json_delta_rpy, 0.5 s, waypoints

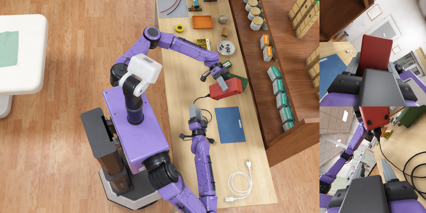R 377 24 135, 35 94 -6, 58 -26 -77, 52. L 542 22 232, -8 -99 12, -69 15 71, 64. Base. Camera -63 -408 1439, 19 36 -91, 92 -40 4

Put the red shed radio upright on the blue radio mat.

{"right": {"position": {"x": -2.6, "y": -1.0, "z": -2.0}, "rotation": {"roll": 0.0, "pitch": 0.0, "yaw": -0.2}, "grip": 0.56}, "left": {"position": {"x": 8.9, "y": -80.1, "z": -50.0}, "rotation": {"roll": 30.8, "pitch": -19.5, "yaw": -8.5}, "grip": 0.57}}
